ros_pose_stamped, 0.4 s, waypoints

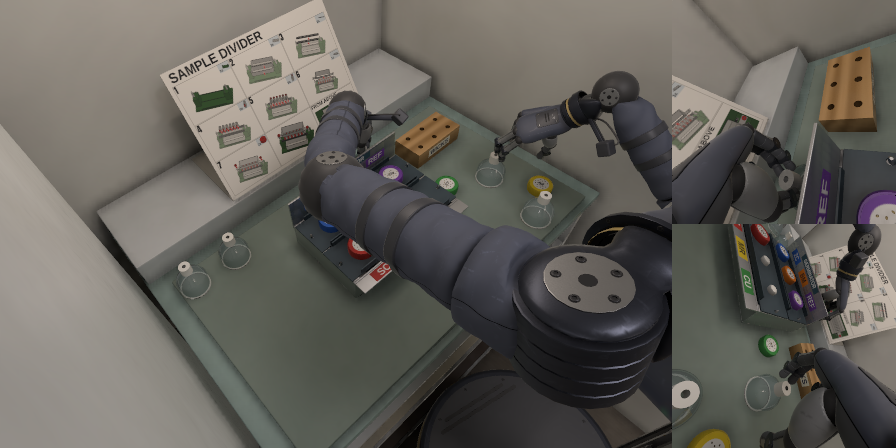R 472 -207 121, 23 -14 -96, 54 84 1, 68, tips 15 6 124, 24 88 125, 6 88 125, -10 40 66, -21 39 59. L 705 64 93, 0 0 -100, -80 60 0, 17, tips 15 -28 124, 24 -60 125, 6 -61 125, -10 -40 59, -21 -40 53. Base. Camera 18 456 836, 55 -24 -80, -48 -88 -6
right_pose: {position: {x: 0.4723, y: -0.2067, z: 0.1213}, orientation: {x: 0.277, y: 0.951, z: -0.036, w: 0.133}}
right_gripper: {position: 0.0678}
right_thumb: {thumb_x: 0.0150, thumb_y: 0.0056, thumb_z: 0.1244}
right_index: {index_x: 0.0236, index_y: 0.0884, index_z: 0.1252}
right_middle: {middle_x: 0.0063, middle_y: 0.0883, middle_z: 0.1254}
right_ring: {ring_x: -0.0100, ring_y: 0.0400, ring_z: 0.0658}
right_little: {little_x: -0.0214, little_y: 0.0388, little_z: 0.0593}
left_pose: {position: {x: 0.7048, y: 0.0642, z: 0.0934}, orientation: {x: -0.445, y: 0.895, z: -0.001, w: 0.002}}
left_gripper: {position: 0.0172}
left_thumb: {thumb_x: 0.0151, thumb_y: -0.0281, thumb_z: 0.1245}
left_index: {index_x: 0.0238, index_y: -0.0599, index_z: 0.1251}
left_middle: {middle_x: 0.0062, middle_y: -0.0608, middle_z: 0.1249}
left_ring: {ring_x: -0.0099, ring_y: -0.0400, ring_z: 0.0588}
left_little: {little_x: -0.0214, little_y: -0.0398, little_z: 0.0532}
base: {forward: 0.0000, left: 0.0000, turn_left: 0.000}

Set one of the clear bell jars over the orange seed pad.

right_pose: {position: {x: 0.4723, y: -0.2068, z: 0.1216}, orientation: {x: 0.277, y: 0.951, z: -0.036, w: 0.133}}
right_gripper: {position: 0.0682}
right_thumb: {thumb_x: 0.0151, thumb_y: 0.0053, thumb_z: 0.1244}
right_index: {index_x: 0.0236, index_y: 0.0881, index_z: 0.1258}
right_middle: {middle_x: 0.0061, middle_y: 0.0888, middle_z: 0.1254}
right_ring: {ring_x: -0.0101, ring_y: 0.0406, ring_z: 0.0650}
right_little: {little_x: -0.0207, little_y: 0.0390, little_z: 0.0590}
left_pose: {position: {x: 0.7048, y: 0.0638, z: 0.1134}, orientation: {x: -0.445, y: 0.895, z: 0.000, w: 0.002}}
left_gripper: {position: 0.0021}
left_thumb: {thumb_x: 0.0153, thumb_y: -0.0377, thumb_z: 0.1223}
left_index: {index_x: 0.0230, index_y: -0.0552, index_z: 0.1235}
left_middle: {middle_x: 0.0065, middle_y: -0.0556, middle_z: 0.1229}
left_ring: {ring_x: -0.0099, ring_y: -0.0408, ring_z: 0.0571}
left_little: {little_x: -0.0212, little_y: -0.0405, little_z: 0.0523}
